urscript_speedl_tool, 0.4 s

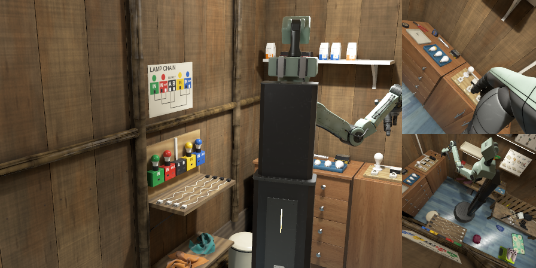R 1035 481 2159, 0 100 0, 32 0 95, 81, tips 20 -13 147, 20 121 150, 8 53 90, -13 49 80. Base. Camera 843, 0 22 97, 100 0 0

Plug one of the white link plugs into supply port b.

speedl(in_tool([0.022, 0.007, 0.005, -0.01, 0.01, -0.02]), a=5)
rq_move(85)
set_thumb([0.000, 0.007, 0.002])
set_index([0.000, -0.016, 0.004])
set_middle([0.000, 0.000, 0.000])
set_ring([0.000, 0.000, 0.000])
set_base([0.005, 0.000, 0.000])
